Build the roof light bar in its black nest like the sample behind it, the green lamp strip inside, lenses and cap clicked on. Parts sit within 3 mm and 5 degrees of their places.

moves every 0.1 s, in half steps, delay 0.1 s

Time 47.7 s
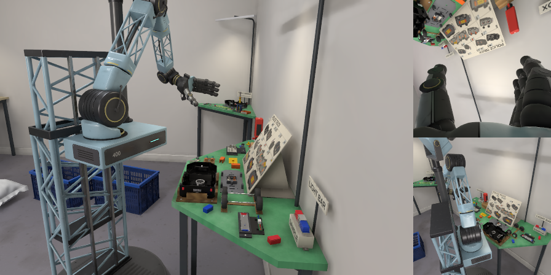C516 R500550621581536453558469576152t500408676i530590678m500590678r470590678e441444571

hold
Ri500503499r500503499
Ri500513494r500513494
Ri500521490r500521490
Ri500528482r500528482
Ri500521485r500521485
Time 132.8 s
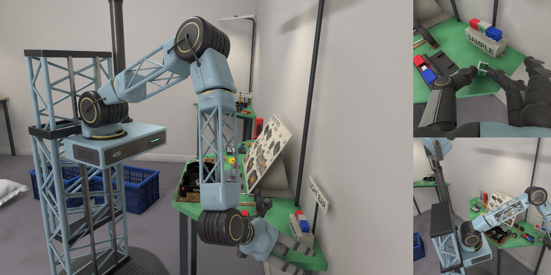C516 R555630427561555557563510423014t500478676i530596676m500515678r470596675e499493447

R500508500
R500506500
hold
hold
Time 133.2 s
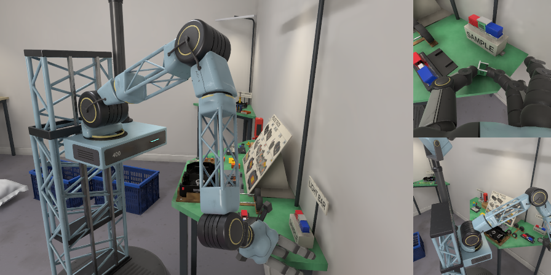C516 R555632427561555557563509423013t500478676i530597675m500515678r470598675e499494446

hold
Rt500504499m500494498
Rt500501500m500498500
Rt500499500m500501500
hold
Rt500499500
Rt500499500m500501500
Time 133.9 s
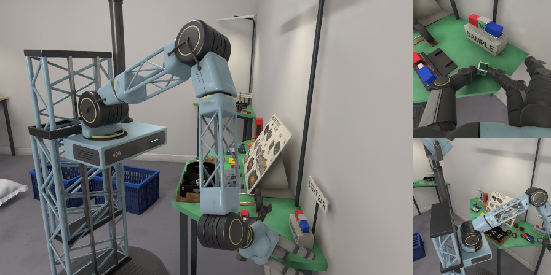C516 R555632427561555556563509423016t500477676i530597675m500517678r470597675e499494446

Rt500497500m500503500
Rt500493500i500509495m500510500r500509495
Rt500490500i500515492m500513500r500516490
Rt500491500i500516490m500512500r500519488
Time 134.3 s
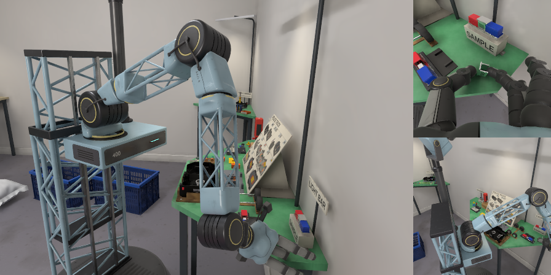C516 R555632427561555556563509423025t500473676i530601673m500521678r470601673e499494446

Rt500495500i500517489m500510500r500518488
Ri500514490m500508500r500513491
Rr500508494
R497496497i500505496m500505501r500503497
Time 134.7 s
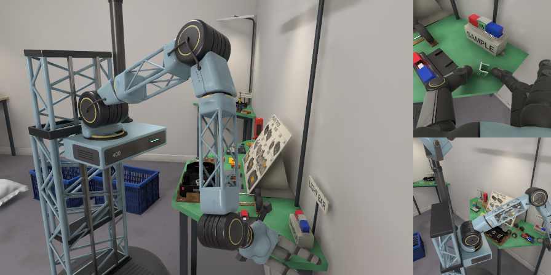C516 R555632427561555556563509423040t500467676i530622660m500531677r470622659e499494446

R496490496
R493480493m500501501r500501499
R493470493500500503500m500497500r500504496e496478513
R491460494497508517500m500496500
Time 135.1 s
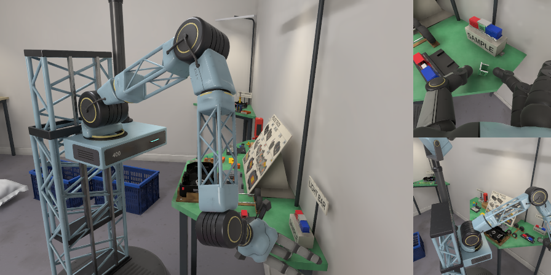C516 R554629426561555556563510423044t500467676i530624658m500535678r470621660e499493446

R493454499496518535500r500504496
R497460509493528550500r500504496
R504472513490534555500
R507480516488536555500e503438605
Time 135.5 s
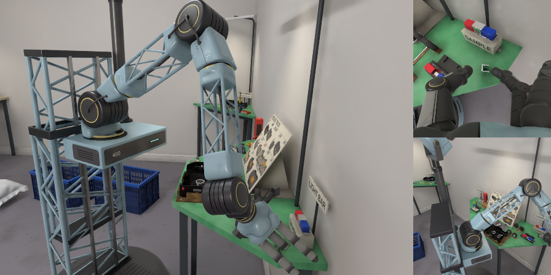C516 R552621426553572546546521414041t500467676i530624657m500531678r470622660e498481458

R506482514486536551500e501448599
R504484510485536547500t500504500m500496500r500503497
R507486513483536543500t500503499m500497499
R507486513480536540500t500501500m500499500
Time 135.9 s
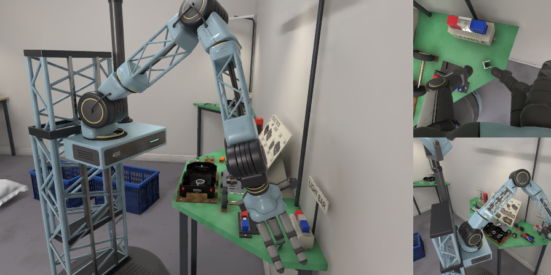C516 R553618428535590527514523404038t500468676i530624657m500529678r470621660e499471478

R504488513479538535500t500503500m500497500e516494600
R504490513479540530500t500504499m500494499r500503497e506492585
R504494513476540524500t500501500m500499500r500504496e505494578
R504502513470546510500t500502499m500497499r500504497e505496592
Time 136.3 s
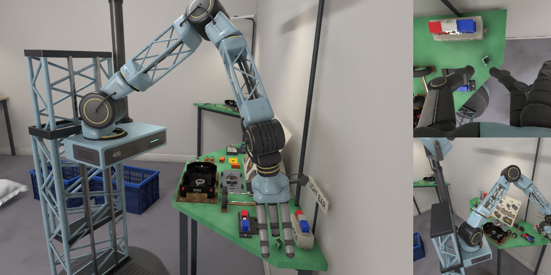C516 R554616429518598507483510402030t500471676i530624657m500525678r470620661e502469498

R504512516463554497500t500501500m500501500r500503497e499494595
R502516518462554485500r500505496e489490579
R501516516463550478500m500501501r500502498e489492565
R500516511469540478500
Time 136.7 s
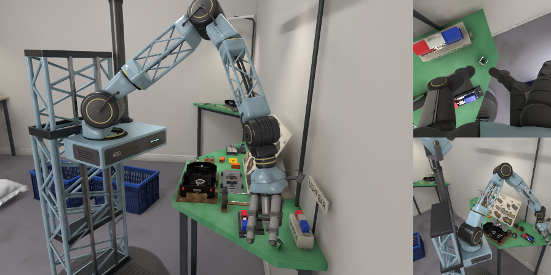C516 R555617432520595477449490415029t500472675i530624657m500525677r470624658e501467514

R500514508477530480500
R497512506483524483500
R496508504484522485500e480474444
R499508507484522485500e484480439
